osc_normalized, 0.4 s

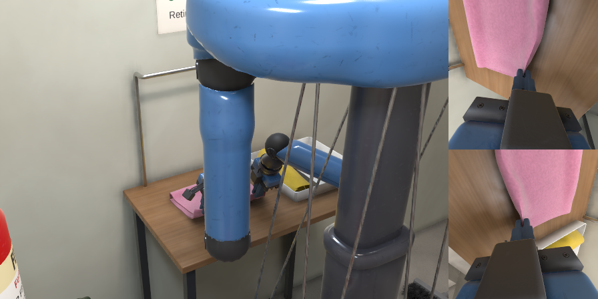R 428 -88 848, 42 1 -91, 91 1 42, 5. L 427 96 848, 42 0 -91, -91 -1 -42, 4. Base. Camera -696 639 1693, 78 -42 -46, -48 -88 0

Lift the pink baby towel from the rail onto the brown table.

[-0.357, -0.005, -0.094, -0.001, 0.006, -0.002, 1.00, -0.356, -0.005, -0.093, 0.011, 0.018, 0.001, 1.00, 0.000, 0.000, 0.000]
